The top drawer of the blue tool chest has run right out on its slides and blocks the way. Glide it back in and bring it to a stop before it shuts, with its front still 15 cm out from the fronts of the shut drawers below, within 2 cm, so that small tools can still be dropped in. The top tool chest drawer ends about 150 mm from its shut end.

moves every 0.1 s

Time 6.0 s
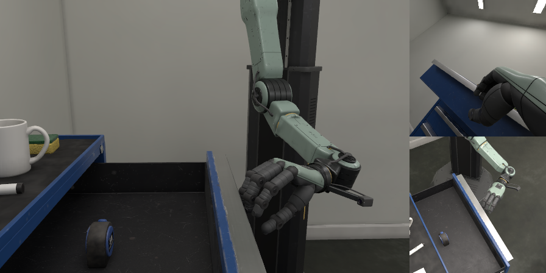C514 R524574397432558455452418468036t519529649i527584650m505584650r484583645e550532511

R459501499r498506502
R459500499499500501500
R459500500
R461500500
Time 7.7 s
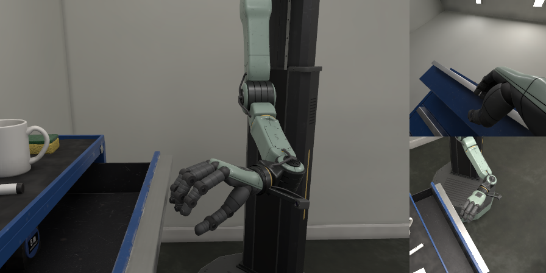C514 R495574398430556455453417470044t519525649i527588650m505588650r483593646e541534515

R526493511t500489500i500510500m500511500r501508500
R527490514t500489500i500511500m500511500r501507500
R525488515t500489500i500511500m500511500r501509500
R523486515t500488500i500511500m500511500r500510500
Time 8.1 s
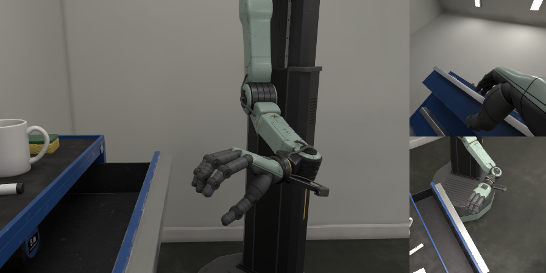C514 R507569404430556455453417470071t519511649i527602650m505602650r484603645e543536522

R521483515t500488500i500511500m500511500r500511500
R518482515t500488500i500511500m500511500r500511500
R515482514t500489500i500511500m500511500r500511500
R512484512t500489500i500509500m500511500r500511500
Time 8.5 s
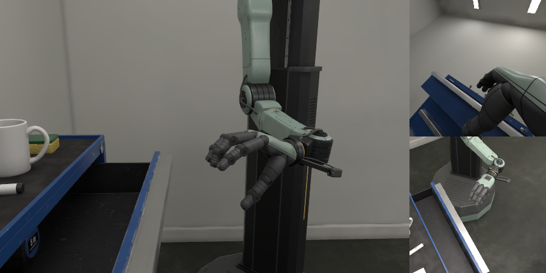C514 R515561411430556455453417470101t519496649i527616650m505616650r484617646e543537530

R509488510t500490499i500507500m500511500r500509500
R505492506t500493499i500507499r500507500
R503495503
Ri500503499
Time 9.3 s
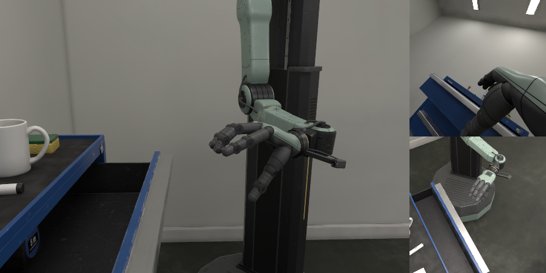C514 R517558413430556455453417470115t519487648i527625649m505625650r484626646e542537532

hold
hold
hold
hold
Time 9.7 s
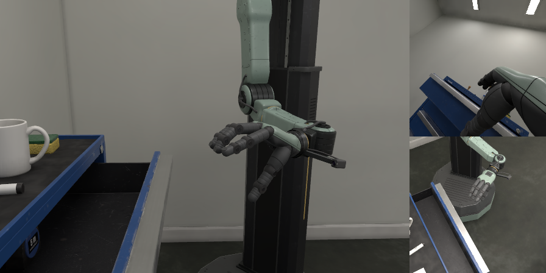C514 R517558413430556455453417470115t519487648i527625649m505625650r484626646e542537532

done
